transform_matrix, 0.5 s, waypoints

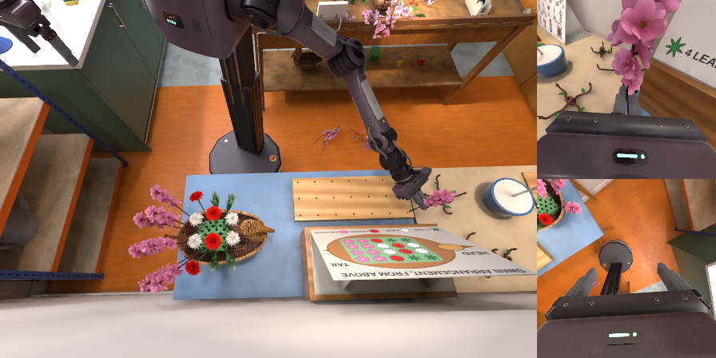R 400 -192 537, 0 -1 -100, 0 -100 1, 110. L 230 888 120, 35 81 -46, 90 -43 -6, 2. Base. Camera 659 493 960, -34 -16 -92, -39 92 -2
right matrix: 1.000 -0.001 0.002 0.400 -0.001 -1.000 -0.005 -0.192 0.002 0.005 -1.000 0.537; gripper: 0.110
left matrix: 0.248 0.902 0.354 0.230 0.395 -0.428 0.813 0.888 0.885 -0.061 -0.462 0.120; gripper: 0.002
base: 0.000 0.000 0.000

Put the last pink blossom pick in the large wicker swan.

right matrix: 1.000 -0.001 0.001 0.401 -0.001 -1.000 -0.005 -0.191 0.001 0.005 -1.000 0.537
left matrix: 0.249 0.878 0.408 0.305 0.253 -0.465 0.848 0.714 0.935 -0.108 -0.339 0.135; gripper: 0.000
